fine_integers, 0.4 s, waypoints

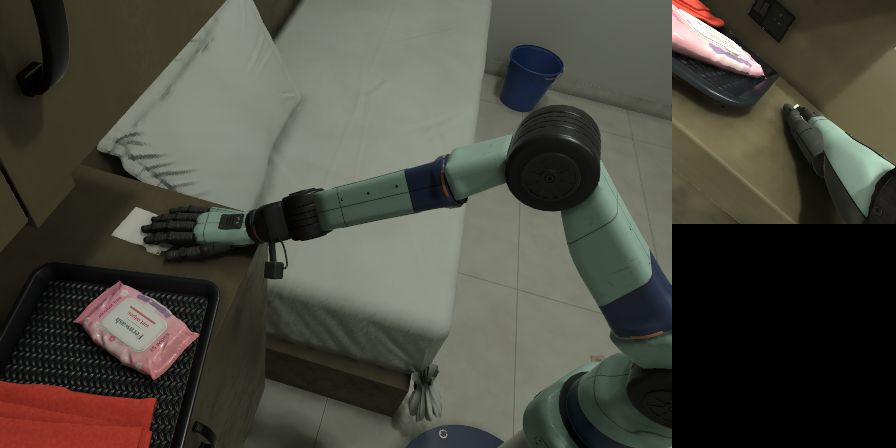R 589 498 825, 21 32 -92, 51 77 38, 30, tips 56 103 74, 27 144 96, 5 154 101, -18 145 97, -40 122 85. Camera 57 626 1591, 50 -40 -77, -50 -86 12
58921,49790,82484,8639,28453,5658,3048,5584,10338,7447,2733,14376,9642,469,15397,10094,-1771,14484,9748,-3969,12247,8546

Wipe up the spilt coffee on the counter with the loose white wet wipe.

65135,55204,81138,8793,28581,5221,1627,5611,10351,7378,2722,13980,10080,421,14745,10857,-1792,14317,9934,-3975,12244,8550
